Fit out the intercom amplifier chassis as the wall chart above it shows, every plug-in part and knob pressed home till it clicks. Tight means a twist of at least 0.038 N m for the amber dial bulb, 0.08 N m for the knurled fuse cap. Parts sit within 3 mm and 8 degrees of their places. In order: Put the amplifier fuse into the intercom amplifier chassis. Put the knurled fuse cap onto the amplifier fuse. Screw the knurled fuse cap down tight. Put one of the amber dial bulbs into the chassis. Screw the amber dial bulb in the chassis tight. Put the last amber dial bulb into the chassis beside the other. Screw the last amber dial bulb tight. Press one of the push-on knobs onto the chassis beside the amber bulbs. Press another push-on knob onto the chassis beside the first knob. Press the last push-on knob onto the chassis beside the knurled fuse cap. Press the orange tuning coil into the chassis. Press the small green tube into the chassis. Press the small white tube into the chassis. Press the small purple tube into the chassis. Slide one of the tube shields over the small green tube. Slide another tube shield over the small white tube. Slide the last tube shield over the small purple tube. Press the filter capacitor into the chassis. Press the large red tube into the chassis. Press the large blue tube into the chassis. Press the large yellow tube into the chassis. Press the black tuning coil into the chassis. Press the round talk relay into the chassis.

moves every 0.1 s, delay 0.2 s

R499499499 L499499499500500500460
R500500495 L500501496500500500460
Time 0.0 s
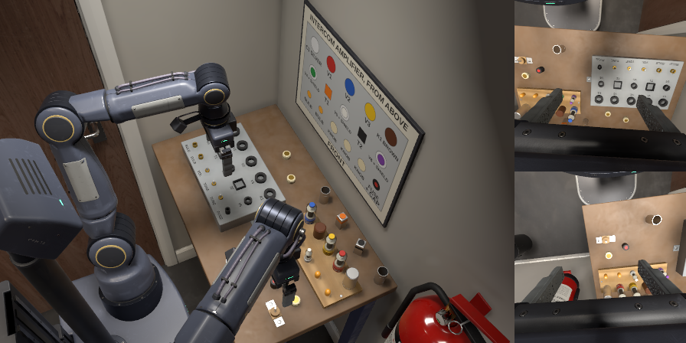C553 R515742362500600500461500592110e476680294 L482732438500600500461500592110e405682423

R501502490 L502505492500500500460
R504505478 L506512485
R507508466 L511519477
R510510454501499500500 L515526468500499499460
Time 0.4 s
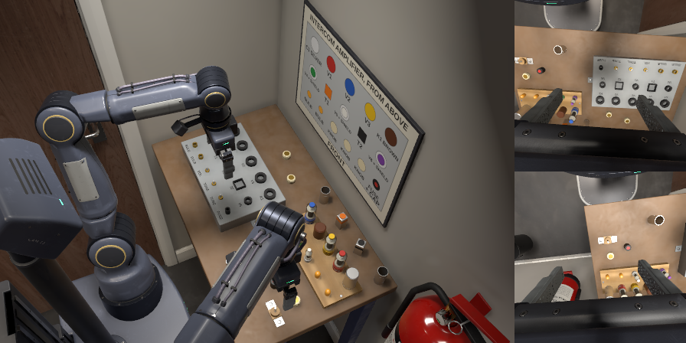C553 R515743358500600500461500592110e475680291 L483735435500600500461500592097e406682423

R512512447 L518530462500499499460
R512512445 L518531460500500500460
R512513445 L519533460500500500471
R511513445499499500500 L519533460
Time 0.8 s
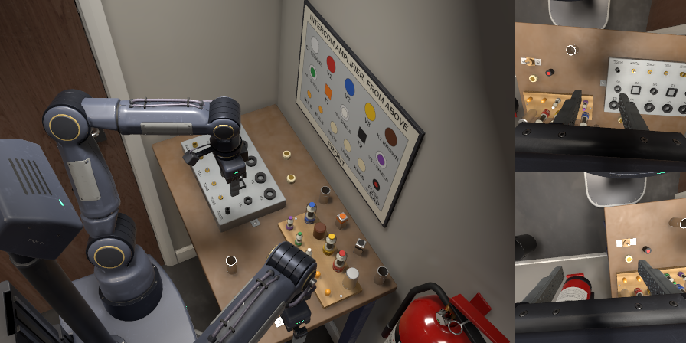C553 R520748337500600501460499592110e469682279 L490747421500600500460500592040e412682424

R511513446 L519533459
R510511452 L519533460
R509509460 L519533461
R506506471 L519532461
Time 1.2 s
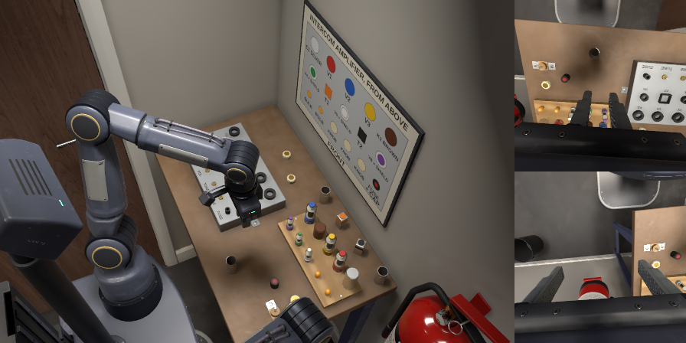C553 R525754315499600501459499591110e461684271 L498761404500600500460499592025e426682423

R503504481500499499500 L518533460
R501502490 L518534460500499499500
R500500496 L519534461
L518532463
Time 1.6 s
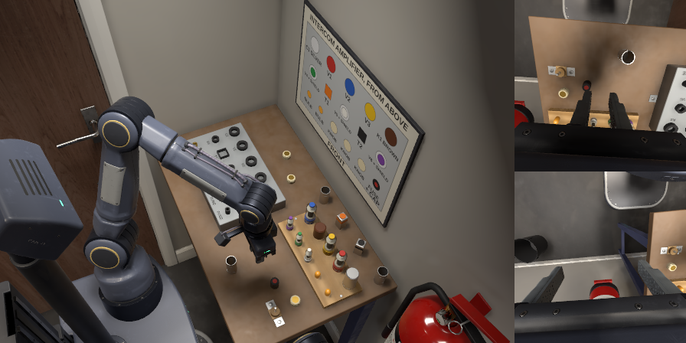C553 R527756306500600501458499591110e459684270 L507776387500600501460499591025e443685419

L518532464
L515530468
L512526474
L508519484
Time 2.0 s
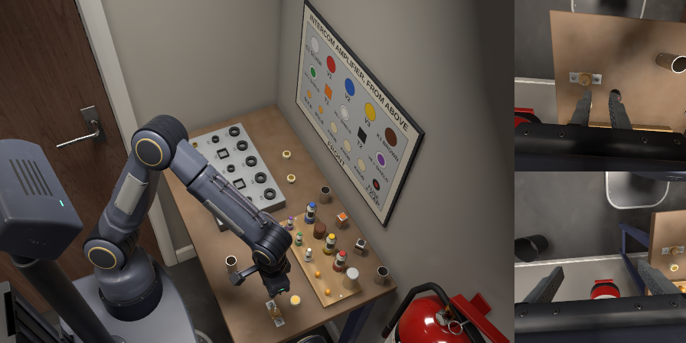C553 R527756306500600500458500591110e459684270 L514789372500600501459499591025e459690410

L504513493
L500507498
L499502500499500500500
hold
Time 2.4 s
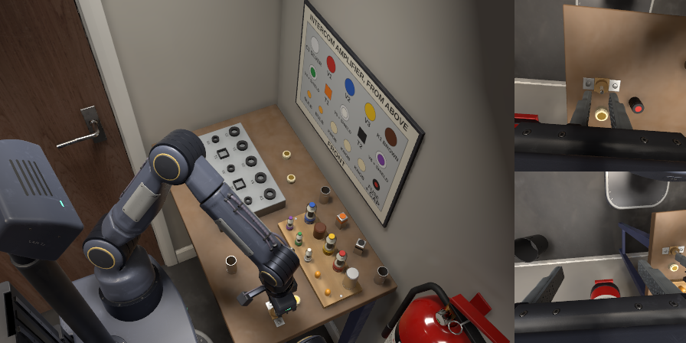C553 R527756306500600500458500591110e459684270 L517796367500600501459499591025e465693406

hold
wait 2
L498499500
R498498501
L498499501
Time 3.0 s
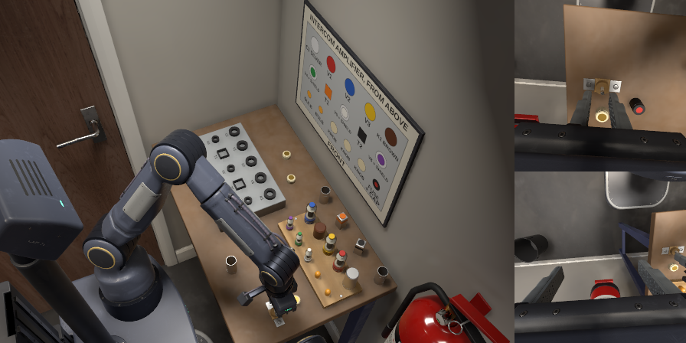C553 R527756306500600500458500591110e459684270 L517796367500600500459500591025e465693406

L498499501
hold
hold
L499503501
L499506502
